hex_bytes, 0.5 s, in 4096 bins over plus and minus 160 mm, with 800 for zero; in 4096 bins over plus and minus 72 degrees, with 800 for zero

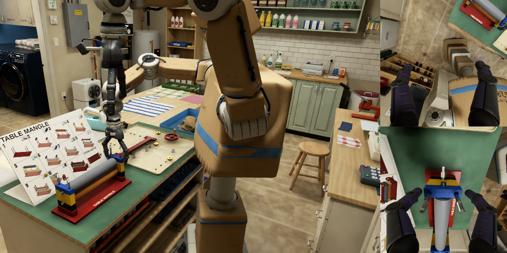R -305 595 1069, 0 100 0, 89 0 -46, 90, tips 0 -54 146, 0 53 147. L -173 205 659, 0 100 0, -4 0 100, 126, tips 0 75 146, 0 -74 147. Base. Camera 725, 2 38 93, 100 -4 0

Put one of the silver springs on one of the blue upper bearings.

80680463F800800800487800800800800800800800800800800800800000800800800800800800800800800
